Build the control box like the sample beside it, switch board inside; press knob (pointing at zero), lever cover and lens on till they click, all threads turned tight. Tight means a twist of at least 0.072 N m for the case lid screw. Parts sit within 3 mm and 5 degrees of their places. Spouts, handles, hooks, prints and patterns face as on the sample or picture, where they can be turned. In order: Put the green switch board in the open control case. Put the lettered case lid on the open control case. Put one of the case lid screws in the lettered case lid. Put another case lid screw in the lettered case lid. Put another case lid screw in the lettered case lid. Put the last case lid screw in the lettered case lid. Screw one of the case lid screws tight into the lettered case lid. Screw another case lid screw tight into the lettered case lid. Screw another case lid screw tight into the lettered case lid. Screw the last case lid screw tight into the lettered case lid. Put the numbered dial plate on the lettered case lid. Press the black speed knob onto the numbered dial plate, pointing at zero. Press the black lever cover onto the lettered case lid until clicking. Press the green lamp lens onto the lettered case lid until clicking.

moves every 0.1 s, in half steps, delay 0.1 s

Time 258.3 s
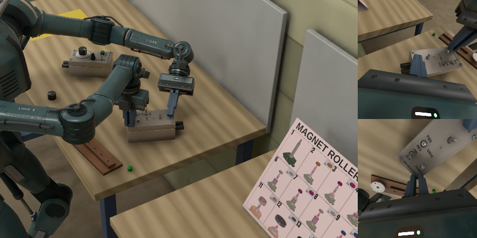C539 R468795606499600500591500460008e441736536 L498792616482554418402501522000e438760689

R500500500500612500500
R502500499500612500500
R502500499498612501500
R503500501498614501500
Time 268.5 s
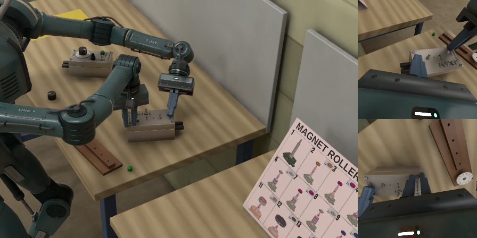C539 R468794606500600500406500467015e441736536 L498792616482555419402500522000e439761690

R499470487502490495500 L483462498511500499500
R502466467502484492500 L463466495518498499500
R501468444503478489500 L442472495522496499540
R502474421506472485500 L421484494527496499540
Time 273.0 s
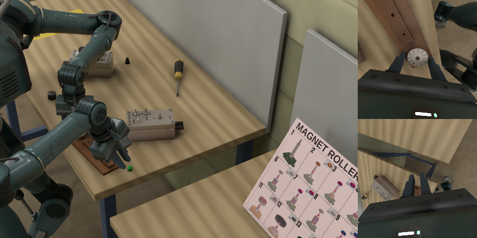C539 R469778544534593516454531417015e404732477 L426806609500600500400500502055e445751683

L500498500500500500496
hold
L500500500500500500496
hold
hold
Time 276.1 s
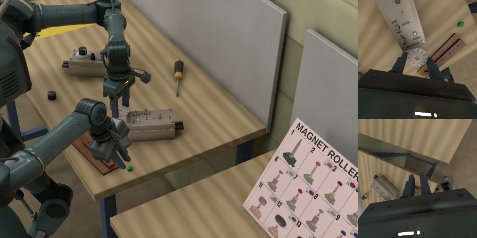C539 R469778544534593515454531417015e404732477 L461786612500600500457500410051e445740686

L540498503499464498500
L543498503499464498500
L543498503500462500500
L543500503500462500500
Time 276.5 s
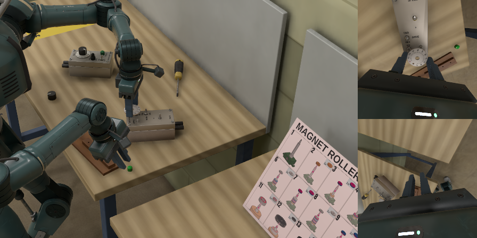C539 R469778544534593515454531417015e404732477 L470785613500600500484500401051e446740684

L543500503500464500500
L543500503500464500500
L543500503500462500500
L543500503501462497500
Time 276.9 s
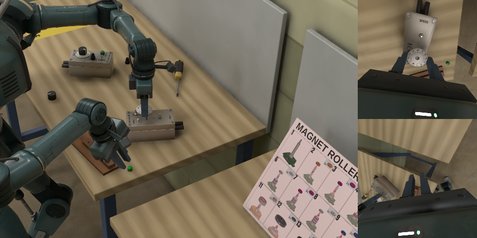C539 R469778544534593515454531417015e404732477 L481785614500600500516500401051e447739681

L540500503501464497500
L538502502500468500500
L533506502500472500500
L524508503500478500500
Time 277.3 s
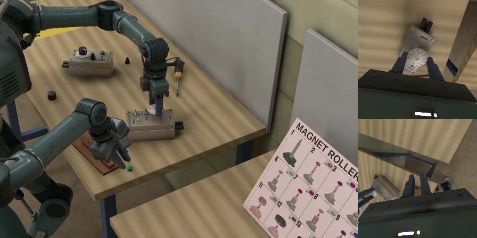C539 R469778544534593515454531417015e404732477 L489785614500600500539500408051e448739678

L514510501500486500500
L507508501
hold
L500502500
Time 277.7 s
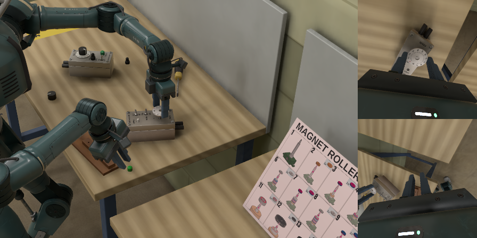C539 R469778544534593516454531417015e404732477 L491787615500600500545500411051e448740677

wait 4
L498500501500498500500
hold
L498504501
L497510499
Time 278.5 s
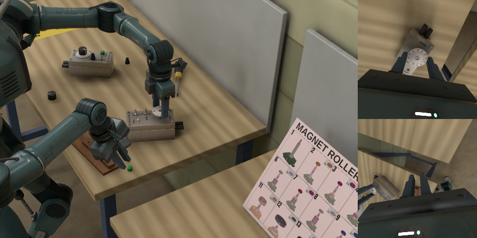C539 R469778544534593516454531417015e404732477 L491787615500600500546500411051e448740677

L498516501
L498520501
L498522501
L500520500
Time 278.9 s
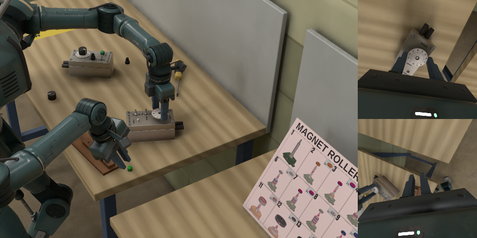C539 R469778544534593516454531417015e404732477 L490790615500600500546500411051e448741677

L500516500
L500512500
hold
hold
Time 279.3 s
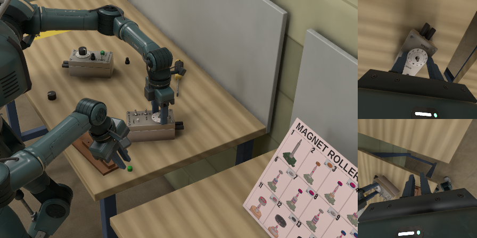C539 R469778544534593516454531417015e404732477 L490794615500600500546500411051e448743677

hold
L500502500500500500510
L500502500500500500507
hold
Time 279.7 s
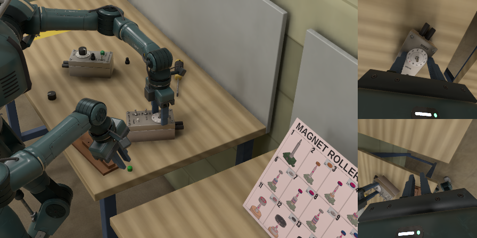C539 R469778544534593516454531417015e404732477 L490794615500600500546500411060e448743677

hold
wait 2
L500492500
L500482500
L500466500
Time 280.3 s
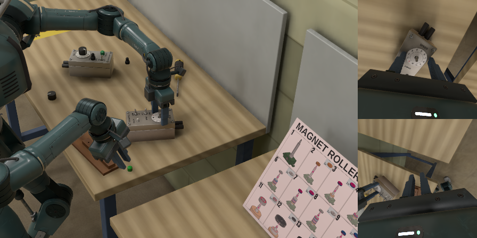C539 R469778544534593516454531417015e404732477 L490794615500600500546500411058e448743677

L500454500
L501446502
L500450500
L500462500
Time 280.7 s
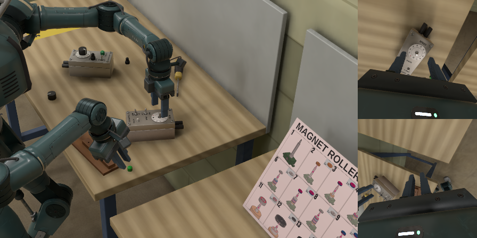C539 R469778544534593516454531417015e404732477 L490783615500600500546500411058e448738677

L500476500
L500486500
hold
hold
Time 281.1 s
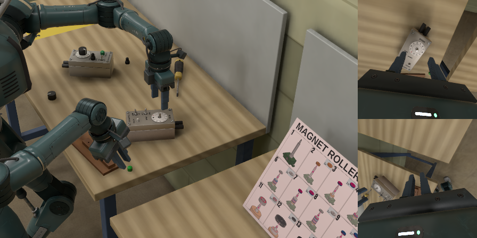C539 R469778544534593516454531417015e404732477 L490779615500600500546500411058e448736677

hold
B497502501
B488507505
B474515511
R497498502 L497498504 B462522517
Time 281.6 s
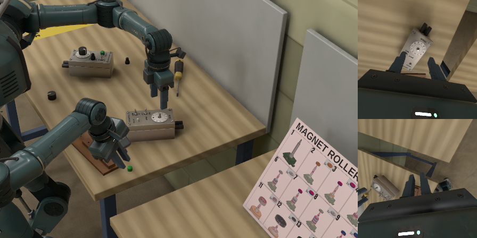C539 R468778545533593516454531416015e403732478 L489779617500600500546500411058e446736679

B454527520
B450529521
B451528521
B457524519
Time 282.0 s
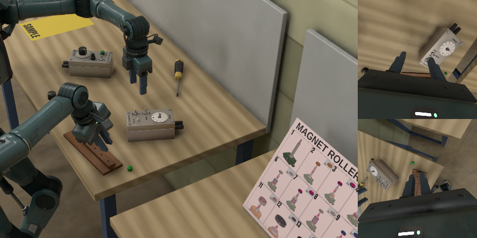C539 R453778564533593518459531414015e392732493 L470779636500600500551500414058e424736696

B467519515
R503502498500500500500 B480512509
R503502498 B492505503
hold
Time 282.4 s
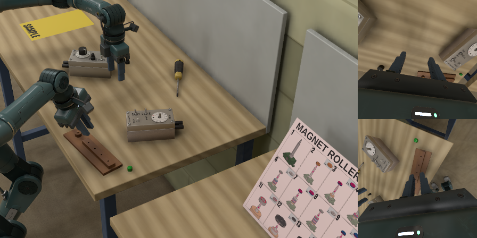C539 R440778579532593519463530412015e382732505 L453778652500600499555499416058e405736709

hold
hold
hold
hold
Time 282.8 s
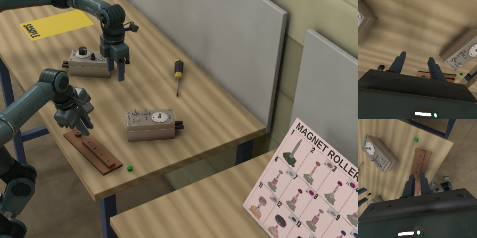C539 R440778578532593519463530412015e382732505 L453779651500600500555500416058e405736708

hold
R497502506500496500526 L501500506499504498496
R491504517499490498500 L501500513497510499500
R484508532496482497500 L501502527496516497496
R477512545496476497500 L503502537494524494500
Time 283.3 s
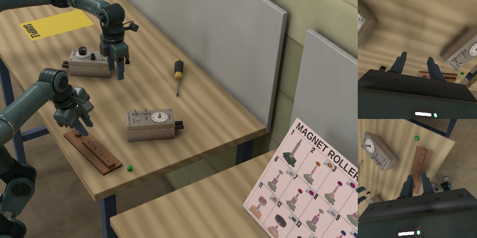C539 R439778580532593520466530411027e383732505 L453779653501600499552499415054e405736710

R470516558496470497500 L504502548493530492496
R467516564495464496500 L505500554491534491500
R467516569494462494500 L506500556492536490496
R467518569494462494500 L503502555494538490500
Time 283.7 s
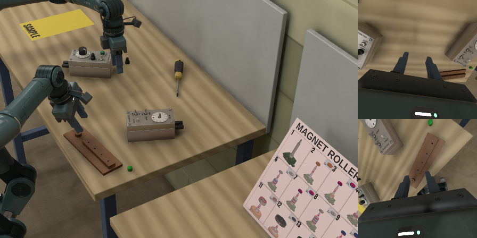C539 R433782593529593524491527404041e390734511 L454779664506600492529491405042e398738722

R466518567495462496500e537500537 L503502555494538490496
R464518568495464496500 L504502557493536488500
R464516568496464493500 L506502556493536488496
R464516568498462492500 L506500556495536487500
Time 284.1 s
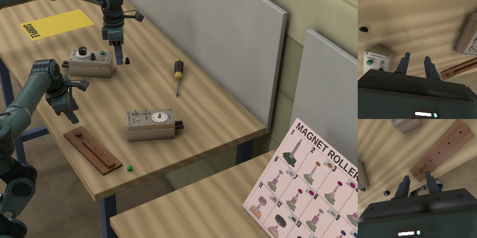C539 R426785606526593527515524404041e396734518 L455779675511598486504486401038e393739730

R466518567498462492500 L503502555495536487496
R466518567498462492500 L503502555497536486500
R466516567498464492500 L504500557497536486496
R466516567498464492500 L506500556497536483500
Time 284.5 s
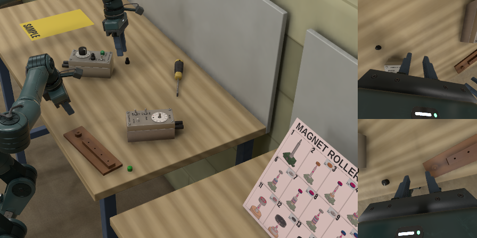C539 R418789623523592533546519414041e404737531 L456779688517596478473483405026e383741740

R466518567498464492500 L506500556497536483496
R466518567499462489500e523504563 L504500557497534483500e468494525
R466516567499462489500e521502562 L504502557497534483500e465498524
R467516569499464489500e519508563 L504502557499534482500
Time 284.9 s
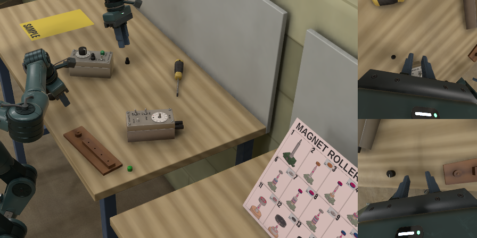C539 R410793638520591537570514430041e410739545 L457779701522593471447487416022e376741745

R466518567500464488500e515510560 L503502555501534481500
R466516567500464488500e513504564 L504500553500534479500
R465516565500464488500 L504500548500528484500
R469518563501466490500 L504500539499522487500
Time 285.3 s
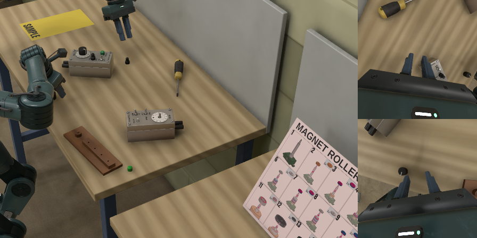C539 R404796650517590541585507448041e412740555 L458780711526590466429494430022e371742748

R474518551502472492500 L504500523501516490500
R482518538501480493500 L501500513502508495500
R489514522500488496500
R494510510501494497500
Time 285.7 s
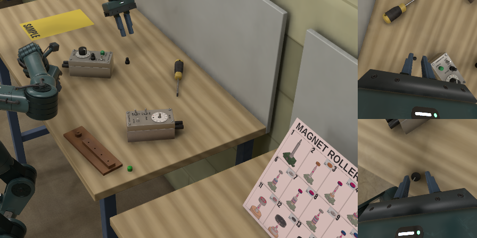C539 R398800662514589544595501467041e413742566 L459780717529588463421500439022e369742749

R497506504
hold
hold
hold
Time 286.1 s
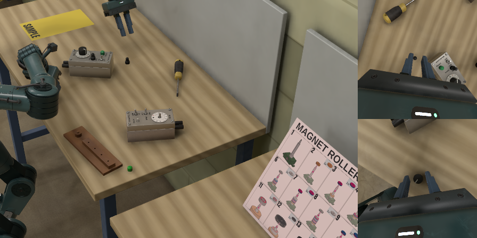C539 R397802663514588545595500470041e413743568 L458780717529588463421500439022e369742749

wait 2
R500502500
R499506498
R499512498
R496518497500498500500
R496522497
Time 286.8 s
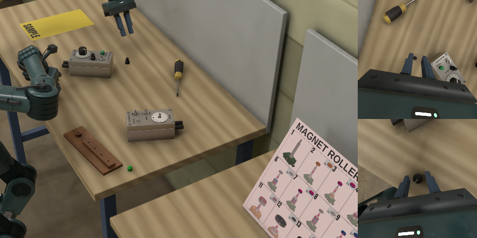C539 R397804663514588545595500470041e413744567 L458780717529588463421500439022e369742749

R499522498
R500520500
R500514500
R500508500
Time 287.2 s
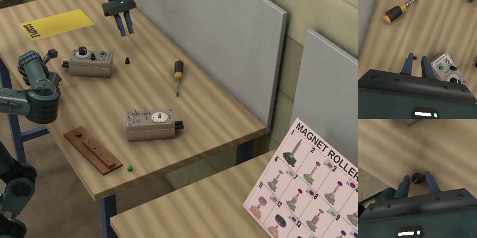C539 R397808663514588545596500471041e412747567 L458780717529588463421500439022e369742749

hold
hold
R500500500500500500460
hold
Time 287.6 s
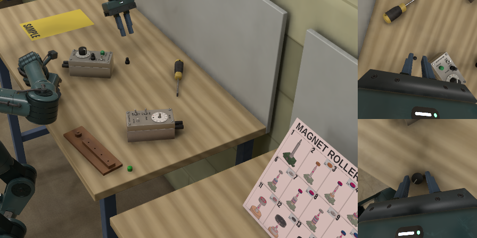C539 R397809663514588545596500471038e412747567 L458780717529588463421500439022e369742749

hold
hold
hold
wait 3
R500496500
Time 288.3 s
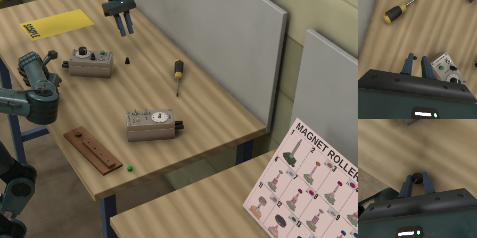C539 R397809663514588545596500471027e412747567 L458780717529588463421500439022e369742749

R500492500
R500484500
R503478498
R516472491498504501500
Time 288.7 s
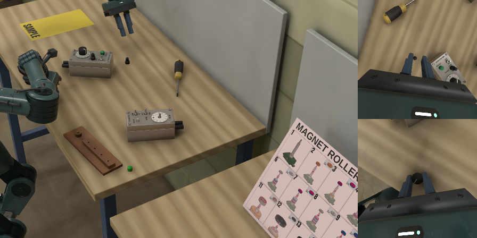C539 R397806663514588545596500471027e412746567 L458780717529588463421500439022e369742749

R532470484498508501500e504470482
R556470473498514501500
R574472464497518502500
R588474456497522502500
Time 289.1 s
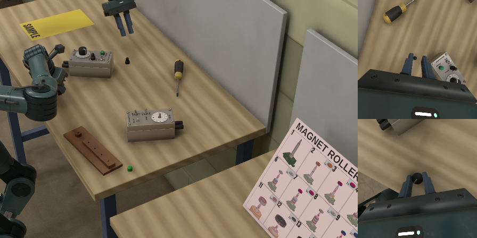C539 R408799657517589542592501462027e413740561 L458780717529588463421500439022e369742749

R597474453497526502500
R599472452498526501500
R598474450498526501500
R598474450497524499500e495476471
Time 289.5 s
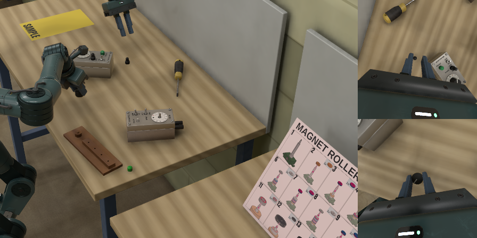C539 R426794648522590537585501447027e412737554 L458780717529588463421500439022e369742749

R599472452497524499500
R599472452499526498500
R599474452502526499500
R601474451502526499500
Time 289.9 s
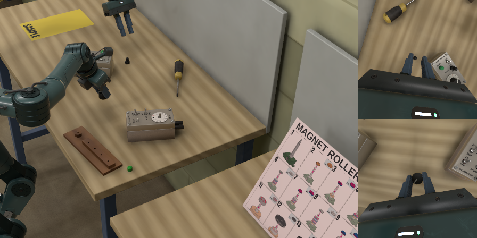C539 R451788636530590531572501430027e411733547 L458780717529588463421500439022e369742749

R599476452499526498500
R599480452499526498500
R599484452501524497500
R599492452503524496500
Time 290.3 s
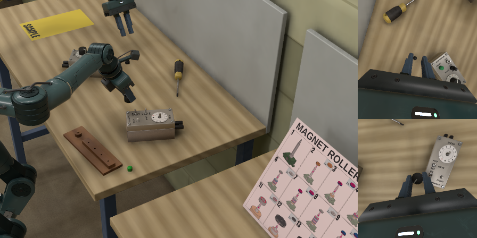C539 R472783625535590525557500418027e411732549 L458780717529588463421500439022e369742749

R596502454502524495500
R579508461502520495500
R560510471501514497500
R536510482501510497500
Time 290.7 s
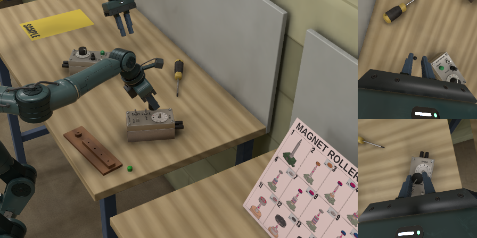C539 R488784617541589521546500411027e412733552 L458780717529588463421500439022e369742749

R517508493
R505506497
hold
hold
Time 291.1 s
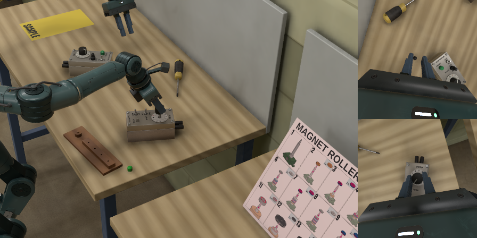C539 R491786615542588520543500410027e412734554 L458780717529588463421500439022e369742749

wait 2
R501500502
hold
R499502503
R499506503
